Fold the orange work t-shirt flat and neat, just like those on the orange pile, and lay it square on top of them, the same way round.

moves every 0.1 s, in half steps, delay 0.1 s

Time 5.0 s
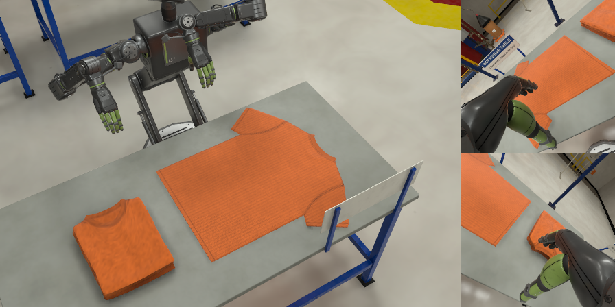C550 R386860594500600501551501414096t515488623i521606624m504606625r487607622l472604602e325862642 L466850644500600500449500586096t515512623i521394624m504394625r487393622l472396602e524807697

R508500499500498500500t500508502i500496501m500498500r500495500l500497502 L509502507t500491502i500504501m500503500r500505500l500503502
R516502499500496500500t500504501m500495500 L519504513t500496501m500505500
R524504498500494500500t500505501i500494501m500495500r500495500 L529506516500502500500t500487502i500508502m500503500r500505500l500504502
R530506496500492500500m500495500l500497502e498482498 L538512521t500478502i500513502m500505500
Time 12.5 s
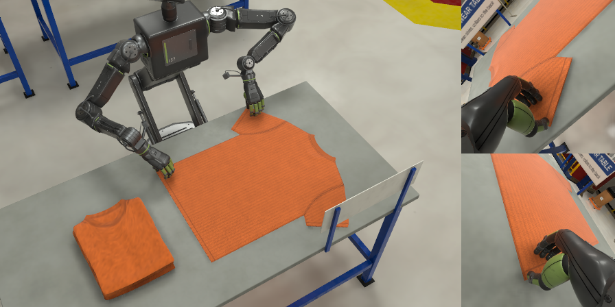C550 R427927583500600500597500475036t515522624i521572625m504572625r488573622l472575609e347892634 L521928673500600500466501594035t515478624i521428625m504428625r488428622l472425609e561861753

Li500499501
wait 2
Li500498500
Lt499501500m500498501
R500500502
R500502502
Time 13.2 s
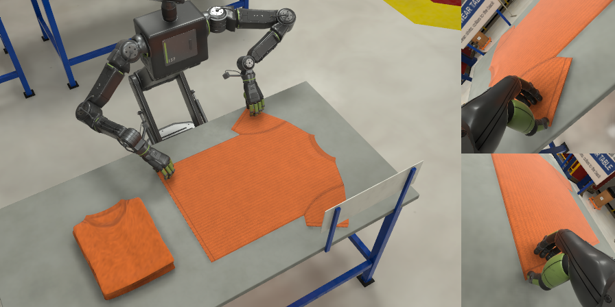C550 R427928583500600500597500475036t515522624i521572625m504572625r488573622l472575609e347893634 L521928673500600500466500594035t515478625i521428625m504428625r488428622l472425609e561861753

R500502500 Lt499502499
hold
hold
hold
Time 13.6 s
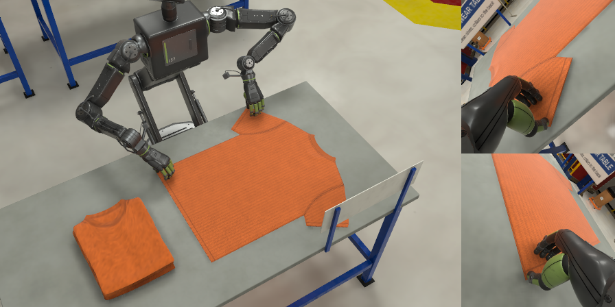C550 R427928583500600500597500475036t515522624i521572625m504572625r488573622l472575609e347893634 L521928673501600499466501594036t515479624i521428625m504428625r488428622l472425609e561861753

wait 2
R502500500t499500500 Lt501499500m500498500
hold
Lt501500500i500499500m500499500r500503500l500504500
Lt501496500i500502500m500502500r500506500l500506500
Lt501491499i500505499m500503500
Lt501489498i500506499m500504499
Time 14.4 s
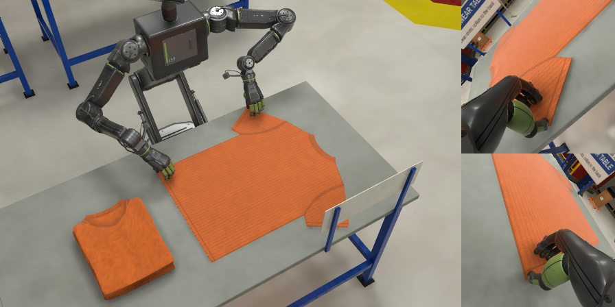C550 R427929583500600500597500475036t515521624i521572625m504572625r488573622l472575609e347893634 L521928673501600499466501594035t515479624i521428625m504428625r488431622l472429609e561861753

Lt500494499m500503500r500502500l500502500
R500502502 Lt500499500i500503500r500502500l500503500
R500504502 Lt500503501i500501500r500502500
R500504502 Lt500503501r500502500l500502500
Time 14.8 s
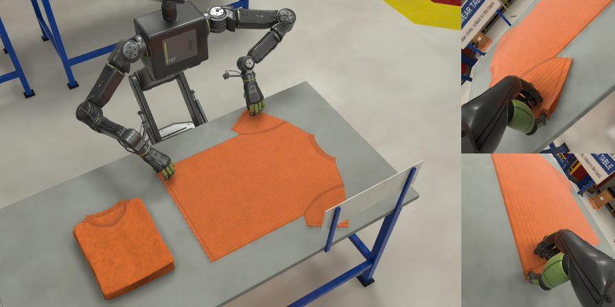C550 R427929583500600500597500475036t515521624i521572625m504572625r488573622l472575609e347893634 L521928672501600499466501594023t516470623i521432625m504431625r488435622l472433609e561861753

Lt500503501i500501500m500501500r500502500l500502500
Lt500503501
Ri500501501
Rt500501500m500500501
hold
Ri500499500r500495500l500495500 Lt500501500
R502506500t501508499i500495499m500498499r500492500l500492500 L498504502t500502500i500500501r500498500l500498500
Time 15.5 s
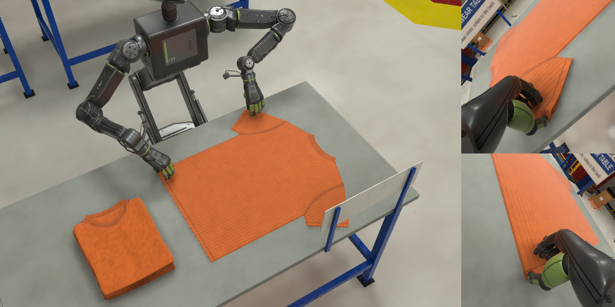C550 R427929583500600499597500475035t515521624i521571626m504572626r488573622l472575609e347893634 L521928672501600499466501594027t515474624i521432625m504432625r488437621l472435609e561861753

Rt501515497i500491498m500496499 L500502500t499500500i500499500m500499500r500496500l500496500
R504504500t502524493i500487496m500494498 Lt500500501i500500501m500500501r500495500l500494500
Rt503527490i500484496m500492498r500498500l500498500 L500502498r500499500l500499500
R502502502t502520492i499487496m500493498r500497500l500497500 L500502498t501490498i500505499m500502500r500503500l500503500
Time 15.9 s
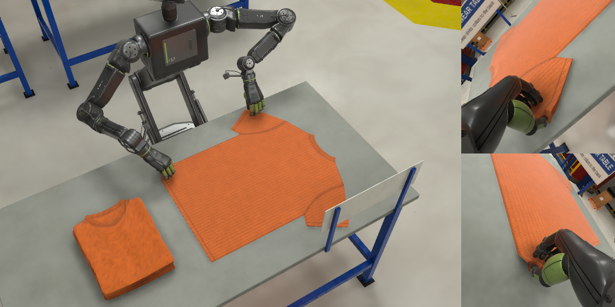C550 R428929583500600500597500475008t516541620i521561623m504566624r488565622l472567609e348893634 L521928672500600500466501594027t515475625i521433625m504432625r488433622l472431609e561861753

R504500502t501511496i499491498m500494499r500496500l500496500 Lt502477493i500511497m500506498r500506500l500506500
R504500500t501509497r500496500l500496500 L500502498t503472490i500515496m500508498
R504500500m500496500r500496500l500496500 L502502498t502477490i499514496m500508498
Rt501507498i500491498r500496500l500497500 L502500498t502483492i499512496m500507498r500503500l500503500
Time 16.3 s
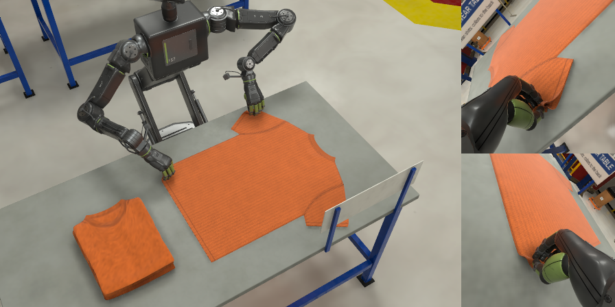C550 R429929583500600500597500475000t516546619i520558624m504561623r488560622l472562609e349894634 L521928671500600500466500594000t517456620i521441624m504440623r488439622l472436609e561861752

R504500500t501508497m500496499l500497500 Lt502482491i499513495r500503500l500503500
Ri500490497r500497500l500497500 L500500498m500504499r500503500l501503500
R504502500t501512495i500488496m500495499 L502500498t502481490i500516494m501504499r500503500l501503500
R504502500t501513495 L502500498t503480490m501504499
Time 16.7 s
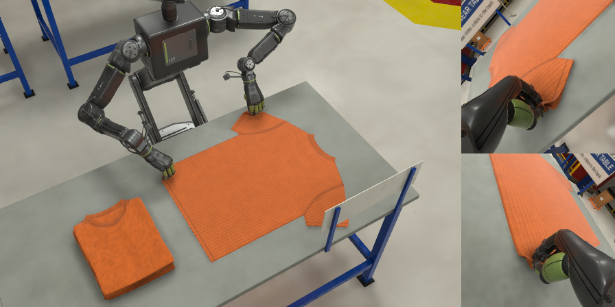C550 R429929582500600500597500475000t517545620i521557624m504559624r488556622l472558609e350894633 L521928671500600500466500594000t517455620i521441624m504443623r488442622l473440609e561861751

R504502500t502518491i499485494m501494498r500499500l501499500 L502500498t503475486i499519493m500506498r500502500l500502500
R504502502t503524487i499482492m501492497r500498500l501498500 L500500496t504472483i498521491m500507497r500502500
R504502502t503527484i499479490m501491496 Lt504471482i498522491m500508497l500502500
R504504500t503529482i497477490m500490496 L502502498t504470481i498523490m501508497r500502500
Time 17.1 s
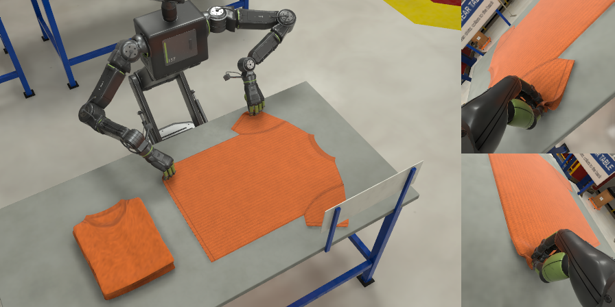C550 R430929582500600499597500475000t518546620i523557625m504558624r488555622l473557609e350894633 L522928670500600500466500594000t517454620i521441624m504444623r488444622l473442609e561861751

R504502500t503529481i497477489m500489495r500499500l500499500 L502502498t505469481i500524490m501508497
Rt505530481i499476488r500498500l500498500 Li502525489r500502500l500501500
Ri497476488m501488495 L500502500t505468480i499526489m500509496l500502500
Rt505525484i497475488r500498500l500498500
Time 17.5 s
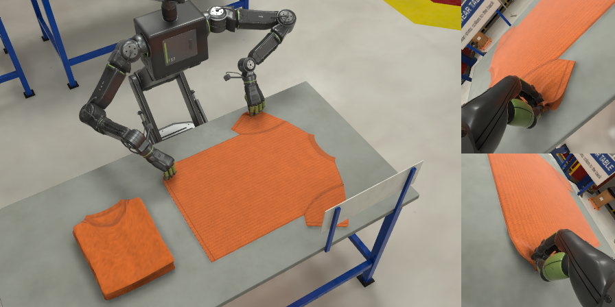C550 R431929582500600500597500475000t516552618i522557625m503557625r488553622l473555609e351894633 L522928670500600500465500594000t517453620i523441625m505445623r488446622l473444609e561861750

Rt505525483 Lm500509496r500501500
Rt505526483i497474488m502487494r500498500l500499500 Lt504467479i497526488m501509496r500502500l500501500
Ri497474487l500499500 Li497527488l500501500
Rl500499500 Ll500501500
Rt506527482i498473487r500498500l500498500 Lt505467478i498528487m500510495r500501500l500501500
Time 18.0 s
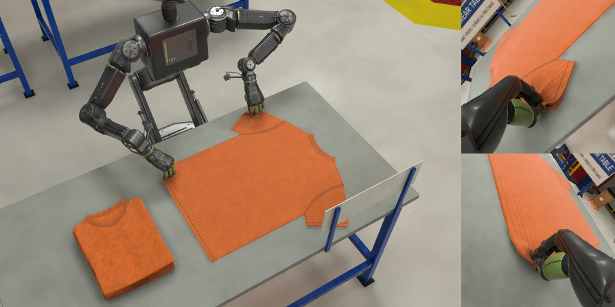C550 R431929582500600499597500475000t515552618i521557626m503556625r488551622l473553609e351894633 L522928670500600500466501594000t517453621i521441626m504446624r488448622l472446609e561861750

Lt505466478r500501500l500501500
Ri498472486m502487493 Ll500501500
Rt506528481m502486493r500499499 Lr500501500l500501500
Li497528487m502509496
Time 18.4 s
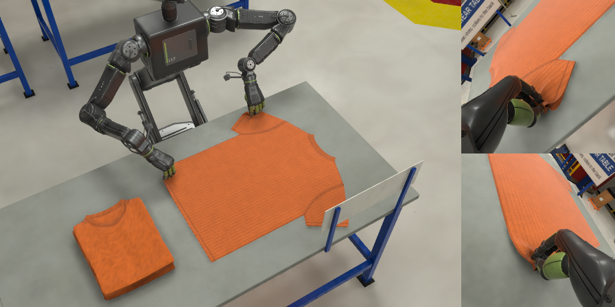C550 R431928582500600499597500475000t516552619i522556626m504556626r488550622l473551609e351894633 L522928670500600500466501594000t517453621i522441626m503448623r488449622l472448609e561861750

R500502500 L500500500
R500496500502502500500 L500492500
R500490502502506500500 L500480500502498500500t504465477i497529486r500501500l500501500
R500484502500510500500 L500466500
R500480500498512500500 L502454498500498500500i497529486
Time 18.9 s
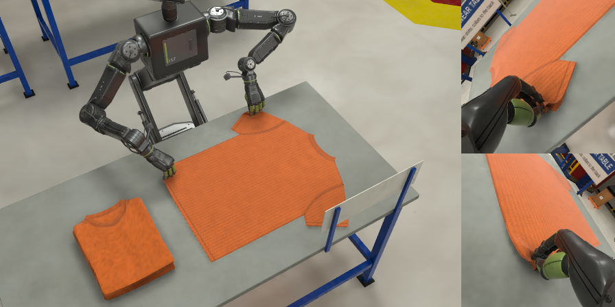C550 R431928582500600500596500473000t516552619i522557626m505556626r488550622l473551609e351894633 L522926670500600501465500594000t517454622i522441626m504448624r488450622l472448609e561860750

R500476498500514500500 L506444494500496500500e502468496
R502472498500518500500 L507438489500496500500e501468492
R504474494500518500500 L509440483500496500500
R504474494500518500500 L511442479502496500500
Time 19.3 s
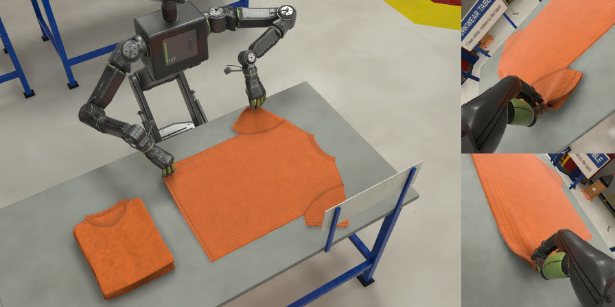C550 R431923581500600500593500462000t516552619i522557626m505556626r488550622l473551609e350893632 L523915668500600500463500593000t517453622i522441626m504447624r488450622l472449609e561854750

R504476494500518502500 L514442477502496500500
R505476492500518502500 L516444473502494500500
R507476489500518502500 L518446469
R507480489500516502500 L518452469500496500500
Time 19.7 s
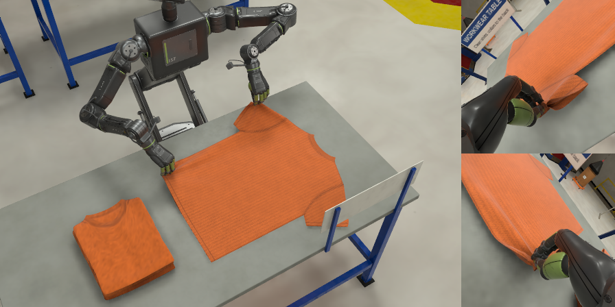C550 R433918579499600501586501448000t516552619i522557626m505556626r488550622l473551609e353892630 L527901661500600502459498591000t517453622i522441626m504447624r488451622l472449609e561848745

R505482490500514502500 L516462473500496500500
R503486492500510500500 L513472479
R504492496500506500500 L509482485500498500500
R502496500500504500500 L504490494
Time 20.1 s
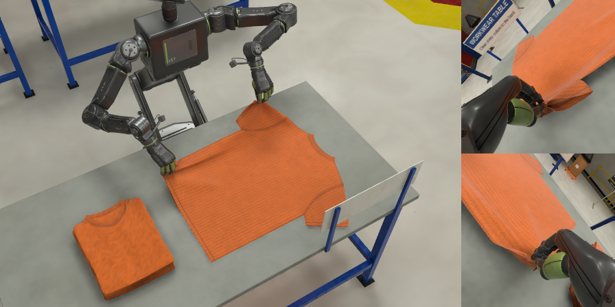C550 R434915576498600501581502441000t516552619i522557626m505556626r488550622l473551609e356891628 L530894655499600502457498590000t517453622i522441626m504448624r488451622l472449609e561846742

L500494498500500500500
hold
L500498502
hold
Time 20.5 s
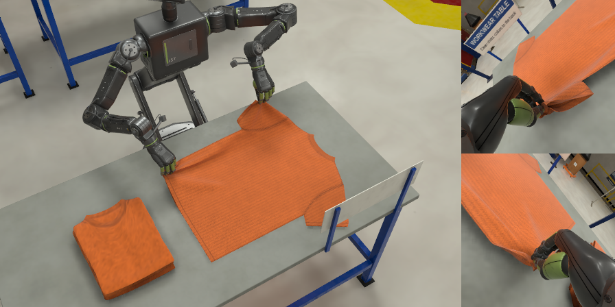C550 R434915576498600501580502440000t516552619i522557626m505556626r488550622l473551609e356891628 L531893655499600503457497590000t517453621i522441626m504448624r488451622l472449609e561845741

hold
hold
R498496502
hold
hold
hold
hold
hold
hold
R498498502
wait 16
R500496500500502502500 L502494498
R502494496500506502500 L507488489
R505490492500510500500 L513480479502498502500
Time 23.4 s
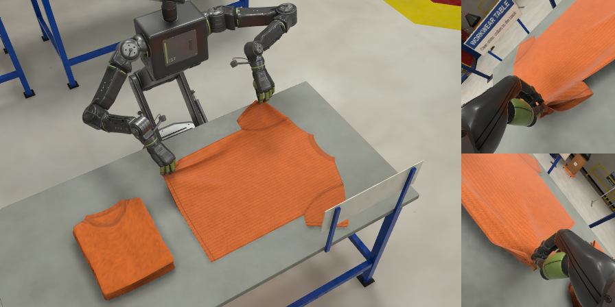C550 R434914576498600501580503440000t516552619i522557626m505556626r488550622l473551609e356891628 L531893654499600503456497590000t517453621i522441626m504448624r488451622l472449609e561845741

R507486487502512500500 L518474469502496502500
R509486483502516502500 L527468452502496500500e493480462
R513484479502520504500 L534466441502494502500e488476451
R514486477502522504500 L537470435504494502500
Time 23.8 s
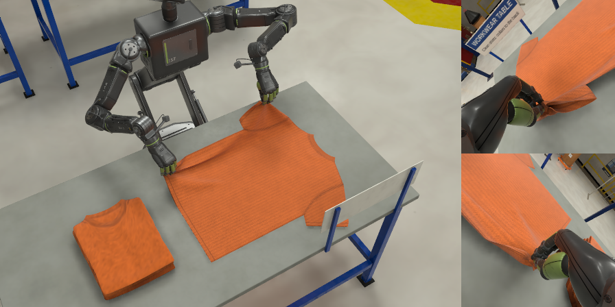C550 R436912573497600503574504432000t516552619i522557626m505556626r488550622l473551609e360890626 L535888647498600504455496589000t517453621i522441626m504448624r488451622l472449609e560843735

R516488475502524502500 L539474433504494502500
R514490475504522502500 L539482433502494502500
R514492475504522504500 L539490433502494502500
R516496475504522504500 L539498431504494502500
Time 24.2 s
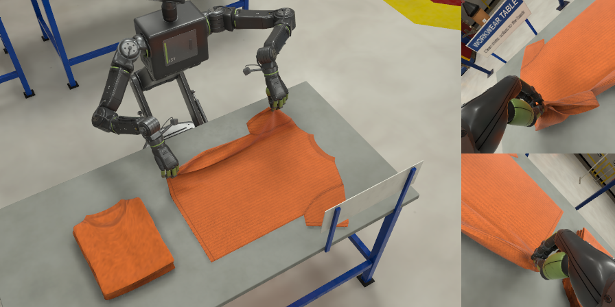C550 R440910567495600507559508420000t516552619i522557626m505556626r488549621l473551609e370889621 L545882630496600508450491586000t517453621i522441626m504448624r488451622l472449609e556839720

R514498475504522504500 L539504431504494502500
R513500479502518504500 L532508444502496502500
R509500485502514502500 L525508458502498500500
R505500492502510500500 L518506473500498500500
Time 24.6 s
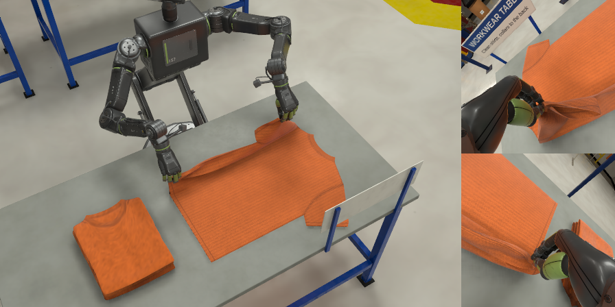C550 R443910561494599511546512412000t516552619i522557626m505557626r488549621l473551609e377887619 L553884616493599511447487584000t517453621i522441626m504448624r488451622l472449609e550840707

R502500496500506500500 L509504485500498500500
R502498500
L500498500
R500498502 L500498502
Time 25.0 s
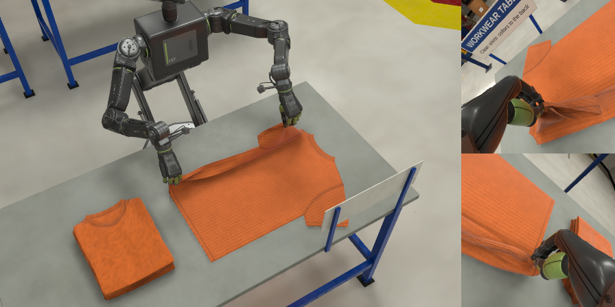C550 R443910560494599512543513411000t516552619i522557626m505557626r488549621l473551609e378887619 L555885613493599512447486583000t517453621i522441626m504448624r488451622l472449609e548841704

hold
hold
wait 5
R498498506 L498498506 B502500500
R497498508 L497498508 B503500500
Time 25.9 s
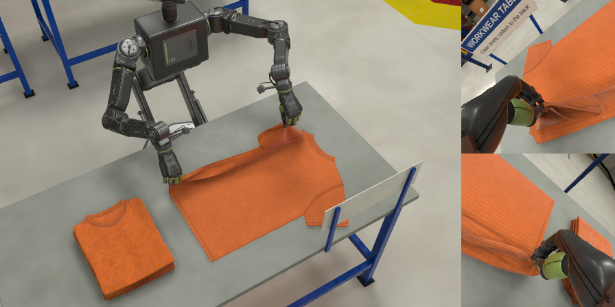C550 R444911560494599512543513411000t516552619i522557626m505557626r488549621l473551609e378887619 L555885613493599512447486583000t517453621i522441626m504448624r488451622l472449609e549841704

R495498508 L495498508 B504500500
R493498511 L493498511 B505500500
R491496513 L493496515 B507500500
R491496515 L493498517 B508500500
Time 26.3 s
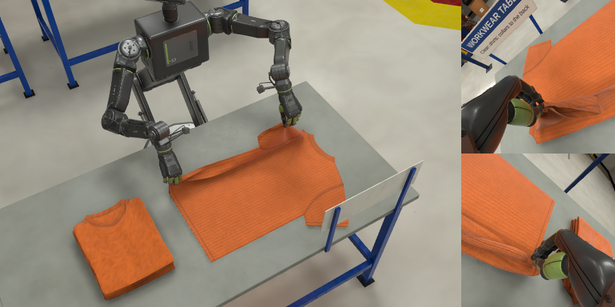C550 R443911560494599512543513411000t516552619i522557626m505557626r488549621l473551609e378888618 L555885613493599512447486584000t517453621i522441626m504448624r488451622l472449609e550841704

R491496517 L491498519 B509500500
R489498519 L489498519 B510500500
R487498521 L489498521 B511500500
R488498523 L488498523 B512500500
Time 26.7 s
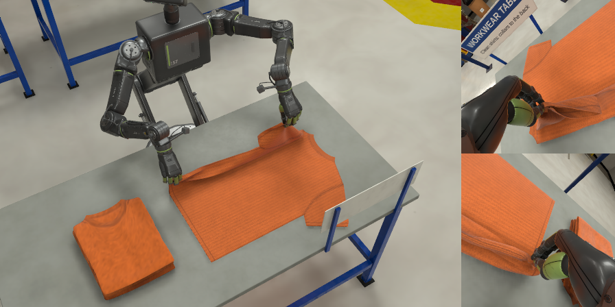C550 R443910560495599511543513411000t516552619i522557626m505557626r488549621l473551609e376889615 L555885613493599512447487583000t517453621i522441626m504448624r488451622l472449609e555841704

R488498525502500502500 L486498525 B513500500
R486498523 L486498525 B513500500
R484498525 L486498527 B514500500
R484498529 L484496529 B515501500
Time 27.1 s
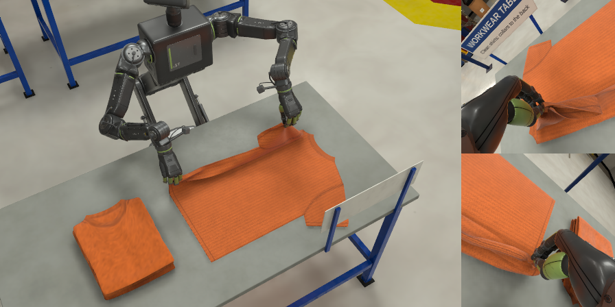C550 R443911560494599512543514411000t516552619i522557626m505557626r488549621l473551609e376890612 L555885613493599512447487583000t517453621i522441626m504448624r488451622l472449609e559841703

R484496527 L484496529 B515501500
R484498527 L484498529 B515500499
R484498531 L482498529 B516500500
R482498529 L482498529 B517500500
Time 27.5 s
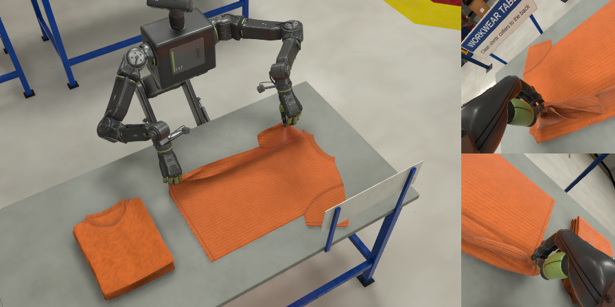C550 R443910561494599512543514411000t516552619i522557626m505557626r488549621l473551609e374891609 L555885613493599511447487584000t517453621i522441626m504448624r488451622l472449609e565840703

R484498529 L484498531 B517500500
R484498531 L484498531e506492522 B517500500
R482496531 L482498529 B516500500
R482496529 L482498531 B516500500
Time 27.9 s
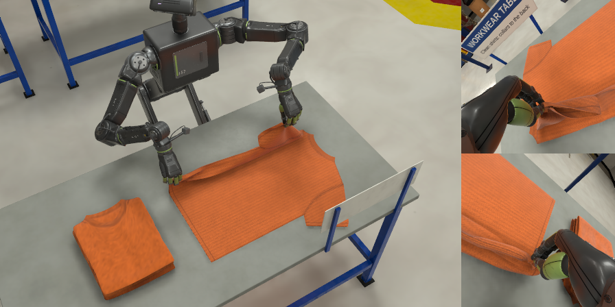C550 R443911560494599512543514411000t516552619i522557626m505557626r488549621l473551609e372891605 L555885613493599512447487584000t517453621i522441626m504448624r488451622l472449609e570840701

R482498529 L482498531 B516500500
R484498529 L484498529 B516500500
R484498527 L486498527 B516501499
R484498529e473492510 L486498529 B516501500
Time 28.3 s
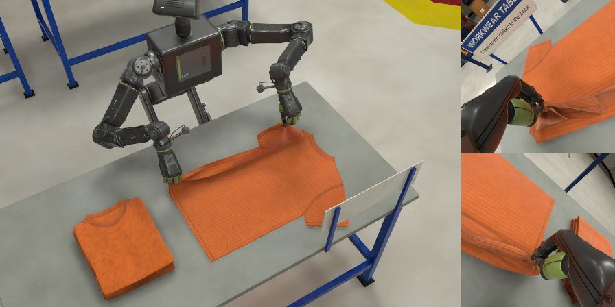C550 R443910561494599512543514411000t516552619i522557626m505557626r488549621l473551609e371891601 L555885613493599511447487584000t517453621i522441626m504448624r488451622l472449609e575839699

R486500527 L486498527 B515500500
R486498525 L486498527 B514500500
R484498525 L484496525 B513500500
R486498523 L486498523 B512500500
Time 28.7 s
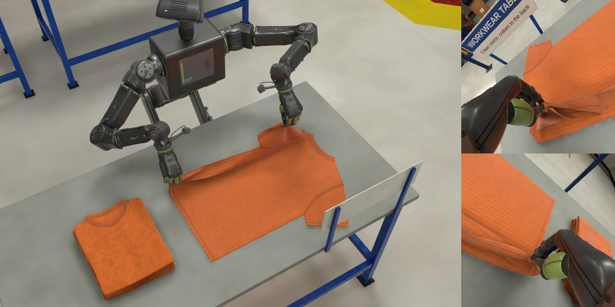C550 R443911561494599512543514411000t516552619i522557626m505557626r488549621l473551609e368890597 L555885613493599512447486584000t517453621i522441626m504448624r488451622l472449609e580840697

R487498521 L488498523 B511500500
R489498519 L489498521 B511500500
R491496519 L491498519 B510500500
R491498517 L491498515 B508500500
